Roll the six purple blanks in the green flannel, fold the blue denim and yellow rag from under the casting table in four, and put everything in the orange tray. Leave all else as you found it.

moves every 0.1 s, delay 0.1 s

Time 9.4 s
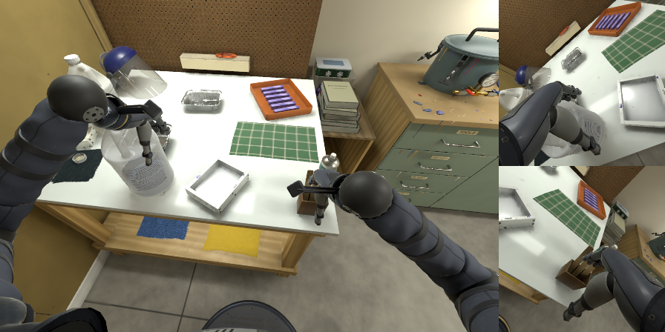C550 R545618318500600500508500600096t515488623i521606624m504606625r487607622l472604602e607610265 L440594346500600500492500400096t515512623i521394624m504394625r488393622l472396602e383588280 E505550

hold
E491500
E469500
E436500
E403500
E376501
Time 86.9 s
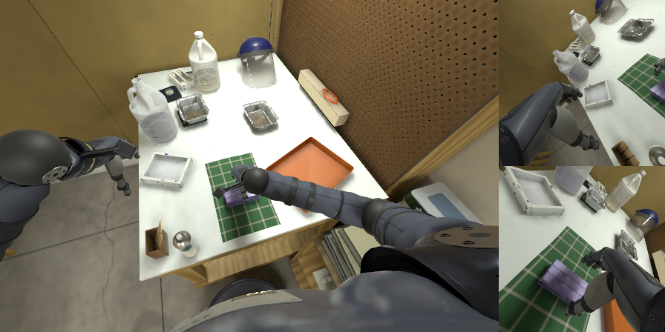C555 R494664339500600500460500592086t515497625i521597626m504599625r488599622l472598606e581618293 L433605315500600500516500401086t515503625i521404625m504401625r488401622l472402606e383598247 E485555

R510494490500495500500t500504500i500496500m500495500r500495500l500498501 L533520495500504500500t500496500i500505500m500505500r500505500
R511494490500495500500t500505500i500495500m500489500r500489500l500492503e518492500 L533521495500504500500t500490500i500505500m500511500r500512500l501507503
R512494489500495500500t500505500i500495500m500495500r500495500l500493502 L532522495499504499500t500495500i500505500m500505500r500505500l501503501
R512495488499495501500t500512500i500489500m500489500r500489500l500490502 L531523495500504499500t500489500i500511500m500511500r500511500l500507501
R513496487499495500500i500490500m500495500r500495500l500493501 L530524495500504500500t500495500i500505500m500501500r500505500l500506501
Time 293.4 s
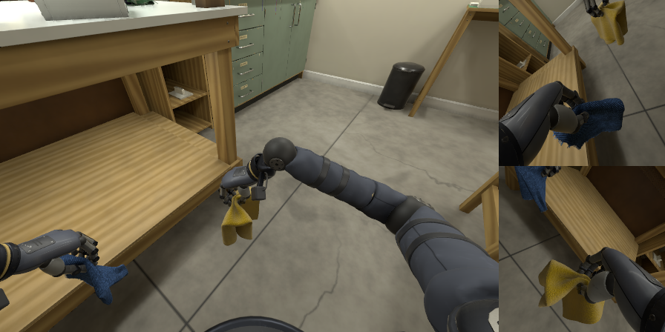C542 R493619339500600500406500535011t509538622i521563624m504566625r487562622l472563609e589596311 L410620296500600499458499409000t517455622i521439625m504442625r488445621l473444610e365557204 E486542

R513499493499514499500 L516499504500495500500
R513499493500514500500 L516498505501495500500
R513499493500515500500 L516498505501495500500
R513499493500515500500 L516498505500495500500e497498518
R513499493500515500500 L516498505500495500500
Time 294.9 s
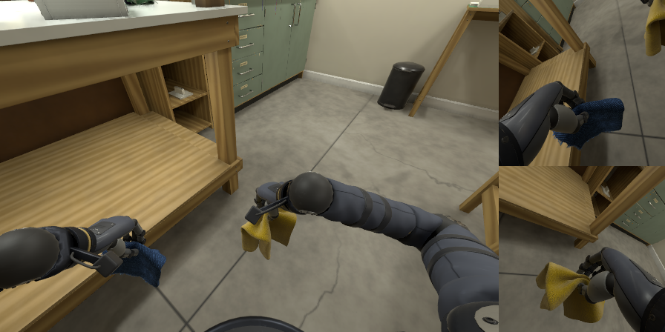C542 R514617328500600500461500592011t508538622i521562624m504566625r487562622l472563609e599599302 L436618304500600500485500401000t516455622i521439625m504442625r488445621l473444610e365551237 E486542

R511499494499512500500l500499500 L513498504501496500500
R508499495499509500500i499492498 L511499503500497500500
R506500497500507500500t509516494 L507499502500498500500
R503500498m501493498r500498499 L503500501
hold
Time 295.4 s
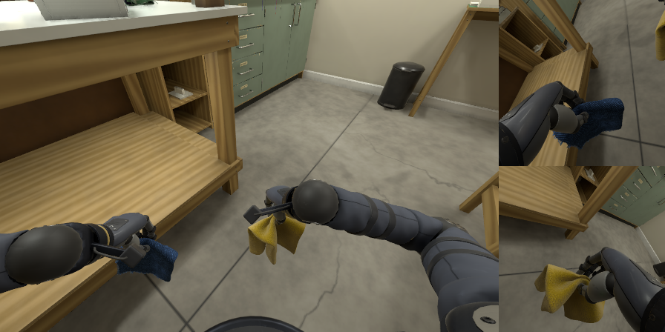C542 R518617326499600500475500597011t507538622i521561624m504566625r487562622l472562609e599600301 L440617306500600500490500401000t516455622i521439625m504442625r488445621l473444610e367550245 E486542

hold
Rt509517494
Ri499492497
hold
hold
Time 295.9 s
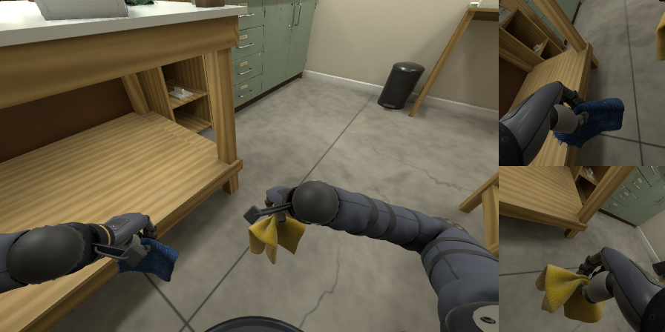C542 R518617326500600500475500597010t507538622i521561624m505566625r487561622l472562609e599600302 L440617306500600500490500401000t516455622i521439625m504442625r488445621l473444610e367550245 E486542

hold
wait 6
Le499510498
Le498521497
Le498525496
Le498528496
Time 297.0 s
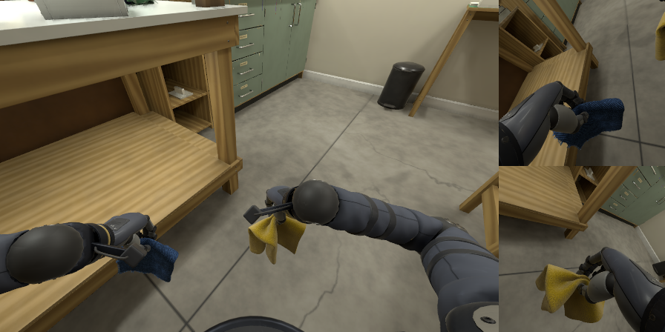C542 R518617326500600500475500597010t507538622i521561624m505566625r487561622l472562609e599600302 L440617306500600500490500401000t516455622i521439625m504442625r488445621l473444610e367553244 E486542

Le499530495
Le499549490
Re501497502 Le501559488
L497501499499499500500e502551489
Le503531493
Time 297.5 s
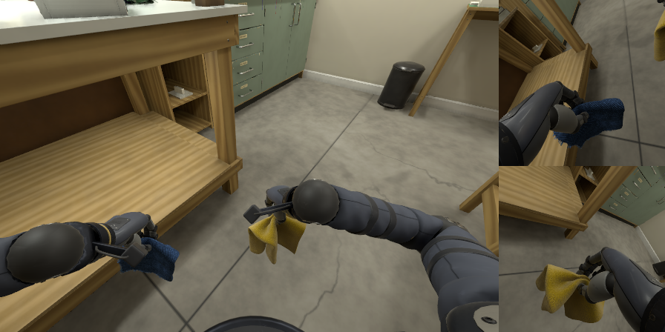C542 R518617326500600500475500597010t507538622i521561624m505566625r487561622l472562609e600599302 L441617306500600500490500401000t516455622i521439625m504442625r488445621l473444610e367569241 E486542

Le504525496
Le506525497
Le506526496
Le508527497
Le510528497
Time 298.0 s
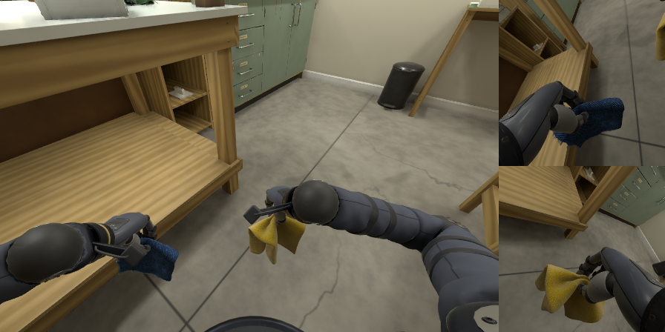C542 R518617326500600500475500597010t507538622i521561624m505566625r487561622l472562609e600599302 L440617306500600500490500401000t516455622i521439625m504442625r488445621l473444610e370583239 E486542

Le511529497
Le513530497
Le515530497
Le511521498
hold
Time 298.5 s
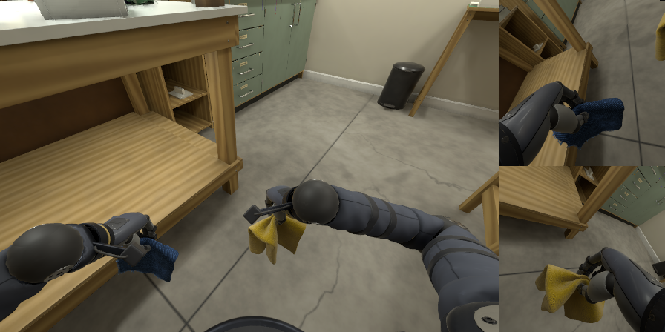C542 R518617326500600500475500597010t507538622i521561624m505566625r487561622l472562609e600599302 L440617306500600500490500401000t516455622i521439625m504442625r488445621l473444610e376597237 E486542

hold
hold
hold
hold
hold
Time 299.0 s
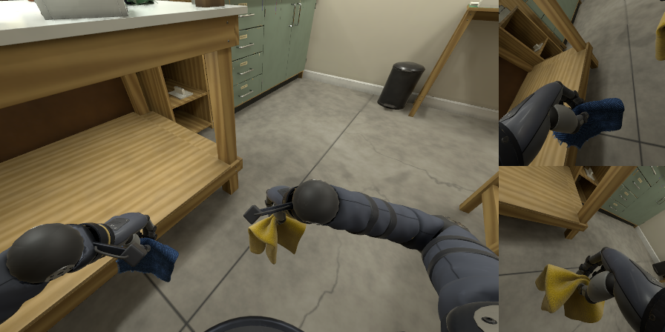C542 R518617326500600500475500597010t507538622i521561624m505566625r487561622l472562609e600599302 L440617306500600500490500401000t516455622i521439625m504442625r488445621l473444610e376597237 E486542

hold
hold
hold
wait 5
R500499500 L500498500
R500496500e499497500 L500496500e501497500
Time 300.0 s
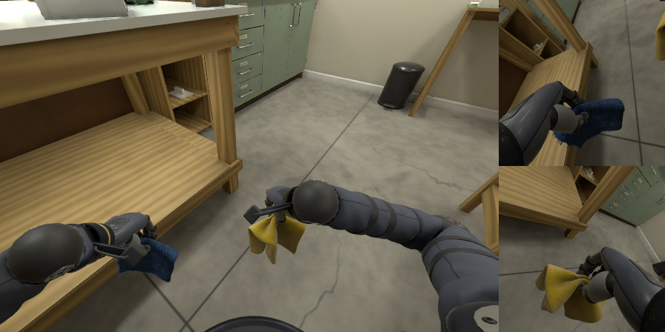C542 R518617326500600500475500597010t507538622i521561624m505566625r487561622l472562609e599599302 L440617306500600500490500401000t516455622i521439625m504442625r488445621l473444610e376597237 E486542

R500492500e499492500 L500492500e501493500
R500489500e500488500 L500489499e500488500
R500486500e500485500 L500486500e500485500
R500482500e500482500 L500482500e500482500
R500478500e499480500 L500479500e500480501
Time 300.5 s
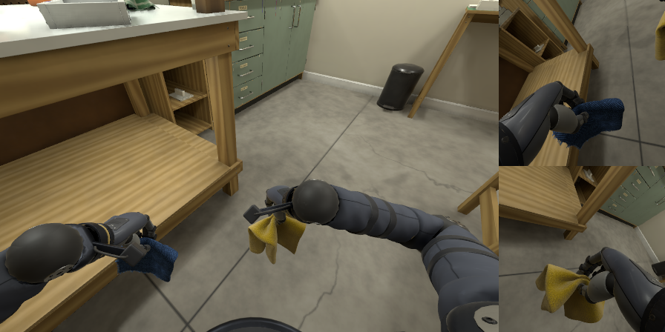C542 R518617326500600500475500597010t507538622i521561624m505566625r487561622l472562609e599598302 L440617306500600500490500401000t516455622i521439625m504442625r488445621l473444610e376596237 E486542

R500476500e498479502 L500476500e500479502
R500476500e498479502 L500475500e500479503
R500477500e499480501 L500477499e500479502
R500479500e499480500 L500479499e500480501
R500480500e500480500 L500480500e500480500
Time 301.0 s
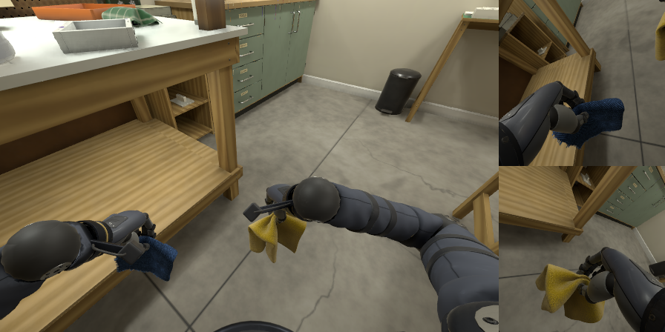C542 R518615326500600500475500597010t507538622i521561624m505566625r487561622l472562609e599598303 L440615306500600500490500401000t516455622i521439625m504442625r488445621l473444610e376596238 E486542

R500480500e500480500 L500480500e500480500
R500480500e500480500 L500481500e500480500
R500480500e499480500 L500480500e500480500
R500480500e500480500 L500480500e500480500
R500481500e500480500 L500481500e500480500
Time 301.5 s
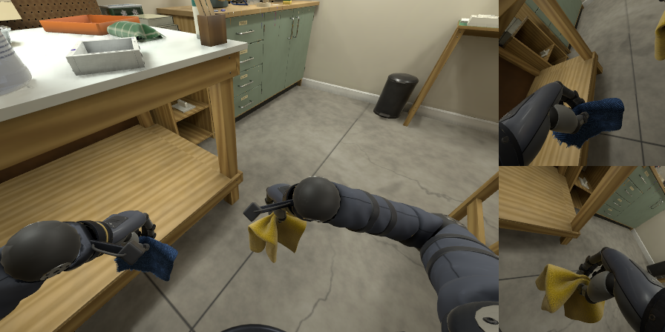C542 R518615326500600500475500597010t507538622i521561624m505566625r487561622l472562609e599598303 L440615306500600500490500401000t516455622i521439625m504442625r488445621l473444610e376596238 E486542

R500481500e500481500 L500481500e500481500
R500481500e500481500 L500481500e501481500
R500480499e500481500 L500481500e501481500
R500480499e500480500 L500480500e500480500
R500480500e500480500 L500480500e500480500
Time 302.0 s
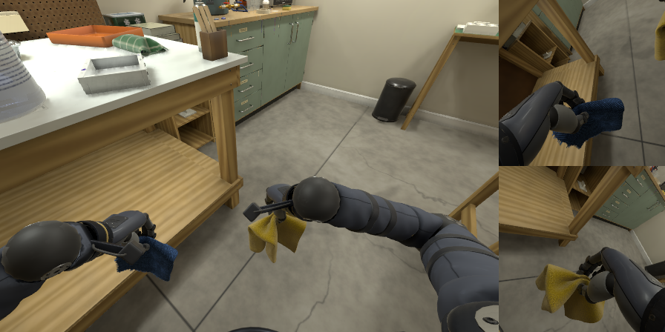C542 R518615326500600500475500597010t507538622i521561624m505566625r487561622l472562609e599598303 L440615306500600500490500401000t516455622i521439625m504442625r488445621l473444610e376596238 E486542

R500480500e500480500 L500480500e500480500
R501480500e500480500 L500480500e500480500
R500480500e500481500 L500480500e500480500
R500480500e499481500 L500480500e500480500
R500481500e500480500 L500481500e500480500
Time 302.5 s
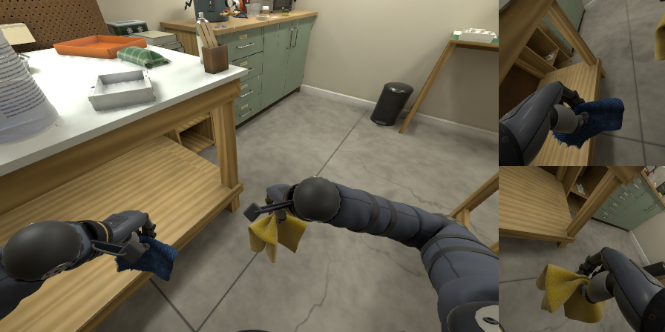C542 R518615326500600500475500597010t507538622i521561624m505566625r487561622l472562609e599598303 L440615306500600500490500401000t516455622i521439625m504442625r488445621l473444610e376596238 E486542

R500481500e500480500 L500481500e500480500
R500479500e499480500 L500479500e500480500
R500479500e499480500 L500479499e500480500
R500479500e499480500 L500479499e500480500
R500480500e500480500 L500480500e500480500
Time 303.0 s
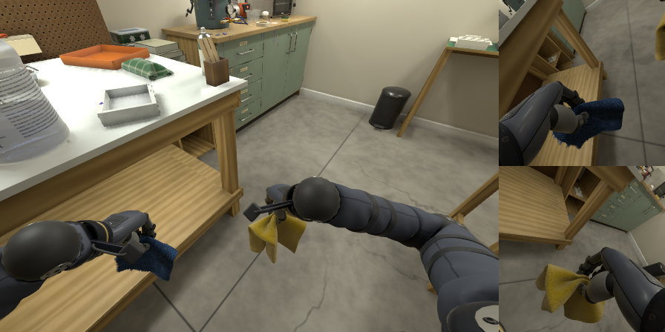C542 R518615326500600500475500597010t507538622i521561624m505566625r487561622l472562609e599598303 L440615306500600500490500401000t516455622i521439625m504442625r488445621l473444610e376596238 E486542

R500480500e500480500 L500480500e500480500
R500480500e500480500 L500480500e500480500
R500480500e500480500 L500480500e500480500
R500479500e499480500 L500479500e500480501
R500480500e500480500 L500481500e500480500
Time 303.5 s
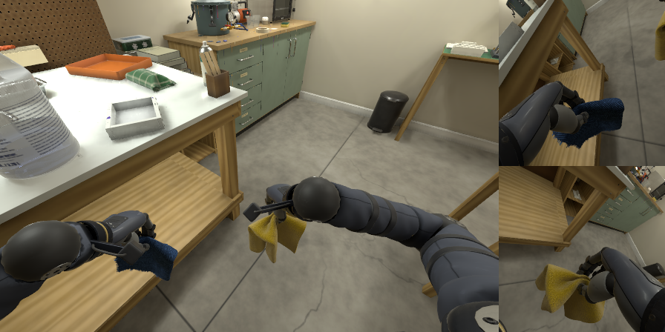C542 R518615326500600500475500597010t507538622i521561624m505566625r487561622l472562609e599598303 L440615306500600500490500401000t516455622i521439625m504442625r488445621l473444610e376596238 E486542

R500480500e500480500 L500480500e500480500
R500481500e500480500 L500481500e500480500
R500480500e500480500 L500480500e500480500
R501480500e500480500 L500480500e500480500
R501481500e500481499 L500481499e500481500
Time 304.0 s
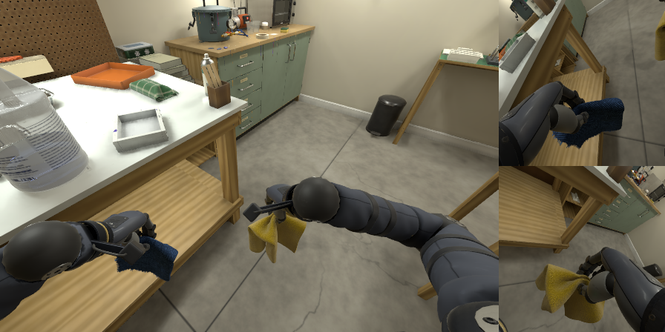C542 R518616326500600500475500597010t507538622i521561624m505566625r487561622l472562609e599598303 L440616306500600500490500401000t516455622i521439625m504442625r488445621l473444610e376596238 E486542

R500484499e501482498 L500484499e500482498
R500488500e501484497 L500488500e501484497
R500492500e501490498 L500493500e501490498
Re500496500 L500496500e500496500
Le500499501
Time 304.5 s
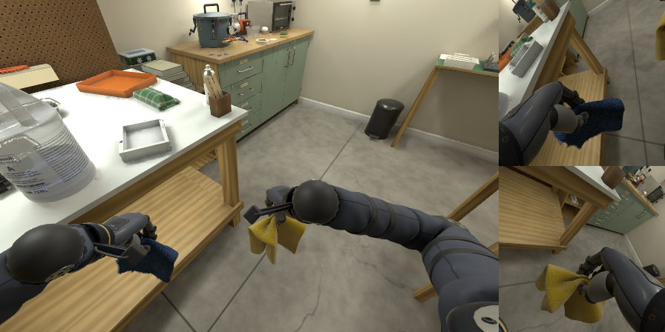C542 R518617326500600500475500597010t507538622i521561624m505566625r487561622l472562609e600599302 L440618306500600500490500401000t516455622i521439625m504442625r488445621l473444610e376598237 E486542

hold
hold
hold
R500498500
R500497500 L500497500
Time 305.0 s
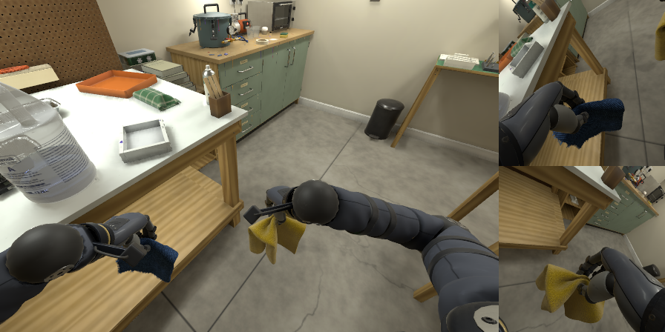C542 R518617326500600500475500597010t507538622i521561624m505566625r487561622l472562609e600599302 L440617306500600500490500401000t516455622i521439625m504442625r488445621l473444610e376598237 E486542

R500494500e499494500 L500494500e500494501
R500490500e500489500 L500490500e500489500
R500486500e500485499 L500486500e500485500
R500483500e499483499 L500483499e500483500
R500480500e499481500 L500480500e500480501
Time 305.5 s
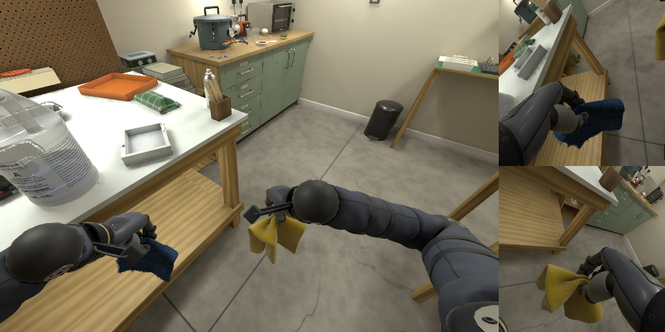C542 R518617326500600500475500597010t507538622i521561624m505566625r487561622l472562609e599599302 L440617306500600500490500401000t516455622i521439625m504442625r488445621l473444610e376597237 E486542

R500477500e499480501 L500477500e500479502
R500473499e498478503 L500474500e500478504
R500476500e498479502 L501476499e501480502
R500478500e499480501 L500479499e501480501
R500480500e500480500 L500480500e500480500
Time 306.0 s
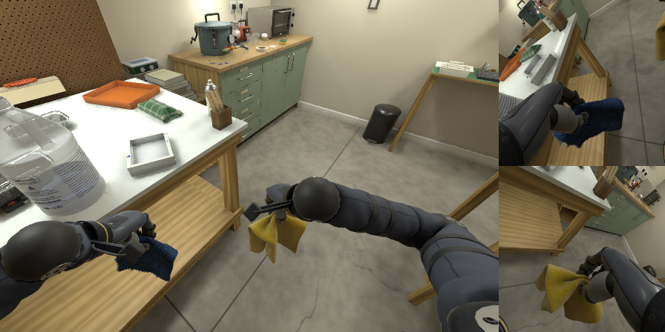C542 R518615326500600500475500597010t507538622i521561624m505566625r487561622l472562609e599599303 L441615306500600500490500401000t516455622i521439625m504442625r488445621l473444610e376597238 E486542

R500479500e500479500 L500479500e500479501
R500481500e500480499 L500480500e500480500
R500480500e500480500 L500480500e500480500
R500480499e500480500 L500481500e500480500
R500479500e499480500 L500479500e500479500
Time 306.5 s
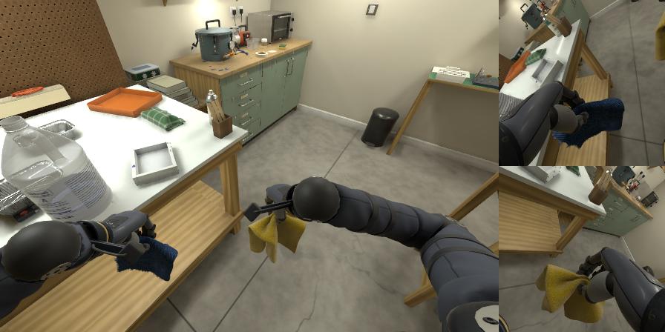C542 R518615326500600500475500597010t507538622i521561624m505566625r487561622l472562609e599599303 L441615306500600500490500401000t516455622i521439625m504442625r488445621l473444610e376597238 E486542

R500480500e500479500 L500479500e500479500
R500478500e500479501 L500478500e500479501
R501479500e499480501 L500479500e500480500
R500481500e500481499 L500481500e500481499
R500480499e500480500 L500480500e500480500
